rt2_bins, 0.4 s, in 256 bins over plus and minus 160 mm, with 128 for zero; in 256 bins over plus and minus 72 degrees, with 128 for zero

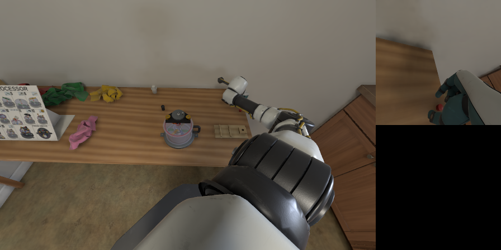R 320 -713 70, -1 0 -100, 13 -99 0, 16, tips 15 25 125, 16 68 126, 6 44 74, -10 40 66, -21 39 59. Base. Head -43 53. Camera 44 -58 690, 44 -41 -80, -68 -73 0

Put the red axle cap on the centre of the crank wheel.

0 101 110 119 128 127 126 212 128 128 128 128 128 128 128 128 128 128 128 128 128 128 128 128 128 128 128 128
